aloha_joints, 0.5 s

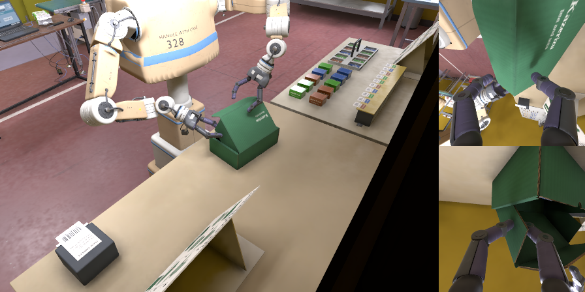R joints 39 42 -107 122 54 -41 -58, 390 -121 117, 80 43 -42, -47 88 0, 0, tips 0 -4 144, 0 11 146. L joints 95 8 -98 72 -65 31 -18, 390 8 203, -25 -45 -86, 96 -3 -27, 69, tips 0 43 146, 0 -42 147. Torso joints 606. Base. Camera 1033 -792 831, -53 55 -64, 72 69 -1
[1.651, 0.147, -1.704, 1.251, -1.134, 0.544, -0.322, 0.54, 0.000, 0.043, 0.146, 0.000, -0.042, 0.147, 0.676, 0.740, -1.870, 2.133, 0.945, -0.718, -1.016, 0.00, 0.000, -0.004, 0.144, 0.000, 0.011, 0.146, 0.606, 0.000, 0.000, 0.000]

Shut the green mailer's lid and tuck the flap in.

[1.595, 0.141, -1.719, 1.247, -1.089, 0.480, -0.331, 0.55, 0.000, 0.043, 0.146, 0.000, -0.043, 0.147, 0.679, 0.742, -1.871, 2.131, 0.936, -0.717, -1.008, 0.00, 0.000, -0.001, 0.143, 0.000, 0.000, 0.140, 0.606, 0.000, 0.000, 0.000]
